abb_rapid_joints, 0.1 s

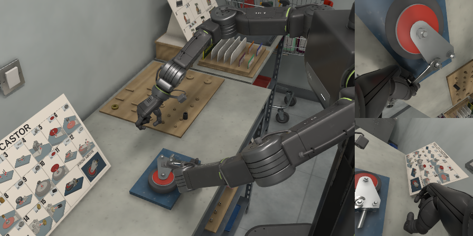R joints 82 30 -101 81 61 -42 40, 625 -84 141, 0 0 -100, 90 43 0, 15, tips 14 20 91, 14 59 91, 5 36 62, -9 34 56, -18 33 50. L joints 75 24 -124 68 -12 44 -116, 478 0 65, -28 -96 0, 0 0 100, 0, tips 14 -45 100, 21 -47 104, 4 -39 102, -9 -36 47, -18 -35 43. Torso joints 839. Base. Camera 580 904 938, -4 -79 -61, -100 5 0
T_ROB_R: MoveAbsJ [81.8,29.9,-101.3,81.0,61.0,-42.3,40.4], vmax, fine, tool0;
T_ROB_R: g_MoveTo 15.0;
T_ROB_R: Set_thumb [14.2,19.9,90.7];
T_ROB_R: Set_index [14.0,58.7,91.5];
T_ROB_R: Set_middle [5.1,36.2,62.0];
T_ROB_R: Set_ring [-8.8,33.5,55.5];
T_ROB_R: Set_little [-18.1,32.6,49.9];
T_ROB_L: MoveAbsJ [75.1,24.4,-124.1,68.4,-12.4,44.4,-116.1], vmax, fine, tool0;
T_ROB_L: g_MoveTo 0.0;
T_ROB_L: Set_thumb [13.9,-45.4,100.4];
T_ROB_L: Set_index [20.7,-47.1,104.1];
T_ROB_L: Set_middle [4.4,-39.2,102.1];
T_ROB_L: Set_ring [-8.9,-36.3,47.1];
T_ROB_L: Set_little [-18.4,-35.2,43.1];
Set_torso [838.8];
Set_base [0.0,0.0,0.0];

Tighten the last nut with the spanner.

T_ROB_R: MoveAbsJ [81.9,29.7,-101.3,81.0,60.9,-42.4,40.5], vmax, fine, tool0;
T_ROB_R: g_MoveTo 15.1;
T_ROB_R: Set_thumb [13.4,20.1,90.5];
T_ROB_R: Set_index [14.0,58.9,91.5];
T_ROB_R: Set_middle [5.2,36.2,62.1];
T_ROB_R: Set_ring [-8.8,33.6,55.5];
T_ROB_R: Set_little [-17.9,32.6,50.0];
T_ROB_L: MoveAbsJ [74.8,23.9,-124.0,65.7,-12.8,48.0,-117.2], vmax, fine, tool0;
T_ROB_L: Set_thumb [16.0,-60.9,91.1];
T_ROB_L: Set_index [17.8,-36.2,99.4];
T_ROB_L: Set_middle [4.1,-31.8,97.5];
T_ROB_L: Set_ring [-8.6,-36.1,46.8];
T_ROB_L: Set_little [-18.1,-35.2,43.1];
